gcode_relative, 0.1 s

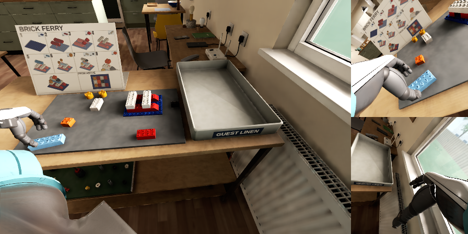R 465 -115 350, 0 0 -100, 100 0 0, 96, tips 15 -12 123, 21 106 124, 4 106 125. L 179 570 60, 1 0 -100, -64 -77 0, 55, tips 15 -12 124, 21 -82 126, 4 -82 125. Base. Camera 196 46 427, 58 40 -71, 56 -83 0

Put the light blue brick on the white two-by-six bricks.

T2 G91 G1 X0.0 Y0.0 Z-5.0 A0.0 B0.0 C0.0 S44.8
T2 M100 (thumb) 0.0 -3.1 0.0
T2 M100 (index) 0.0 2.6 0.0
T2 M100 (middle) 0.0 2.6 0.0
